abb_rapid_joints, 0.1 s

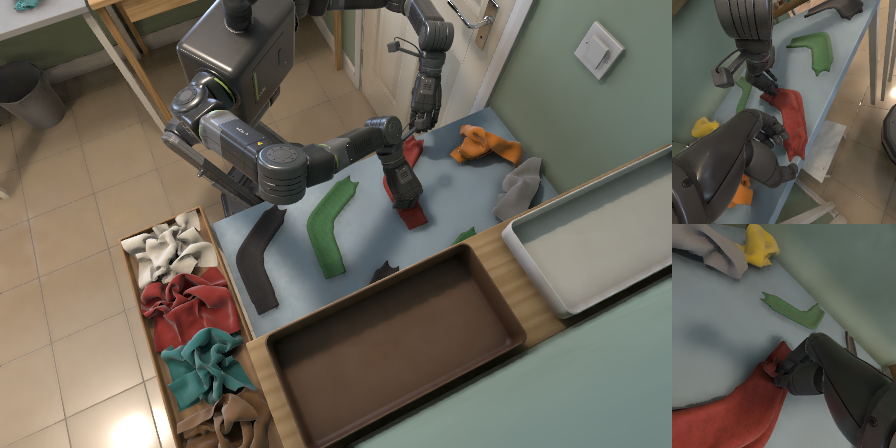R joints 116 19 -117 98 -116 80 -66, 571 -94 26, 5 -2 -100, 87 -49 5, 0, tips 15 40 126, 19 53 126, 4 50 127, -13 47 122, -28 49 109. L joints 81 45 -61 105 92 -73 -16, 492 119 78, 0 0 -100, -33 94 0, 39, tips 15 -20 124, 21 -74 125, 4 -74 125, -13 -75 122, -27 -77 109. Torso joints 192. Base. Camera 668 -619 1043, -21 34 -92, 88 47 -3
T_ROB_R: MoveAbsJ [115.8,19.1,-117.2,98.2,-115.7,79.8,-66.3], vmax, fine, tool0;
T_ROB_R: g_MoveTo 0.0;
T_ROB_R: Set_thumb [14.8,39.7,125.5];
T_ROB_R: Set_index [19.1,53.0,126.3];
T_ROB_R: Set_middle [3.8,49.6,127.0];
T_ROB_R: Set_ring [-12.6,46.9,122.0];
T_ROB_R: Set_little [-27.9,49.1,109.1];
T_ROB_L: MoveAbsJ [80.9,45.4,-60.7,104.6,91.5,-73.2,-15.9], vmax, fine, tool0;
T_ROB_L: g_MoveTo 39.2;
T_ROB_L: Set_thumb [14.5,-19.9,124.2];
T_ROB_L: Set_index [21.4,-73.8,125.2];
T_ROB_L: Set_middle [3.8,-74.4,125.4];
T_ROB_L: Set_ring [-12.7,-74.7,121.7];
T_ROB_L: Set_little [-27.3,-76.7,109.4];
Set_torso [191.8];
Set_base [0.0,0.0,0.0];

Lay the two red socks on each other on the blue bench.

T_ROB_R: MoveAbsJ [115.8,19.2,-117.2,97.6,-115.6,79.5,-66.9], vmax, fine, tool0;
T_ROB_R: g_MoveTo 0.2;
T_ROB_R: Set_thumb [19.3,73.7,109.9];
T_ROB_R: Set_index [19.6,34.0,118.2];
T_ROB_R: Set_middle [5.0,38.4,120.8];
T_ROB_R: Set_ring [-12.6,47.2,122.0];
T_ROB_R: Set_little [-27.7,49.9,109.1];
T_ROB_L: g_MoveTo 39.1;
T_ROB_L: Set_thumb [14.6,-19.6,124.2];
T_ROB_L: Set_index [21.3,-73.3,125.1];
T_ROB_L: Set_middle [3.9,-74.5,125.3];
T_ROB_L: Set_ring [-12.6,-74.7,121.7];
T_ROB_L: Set_little [-27.2,-76.9,109.4];
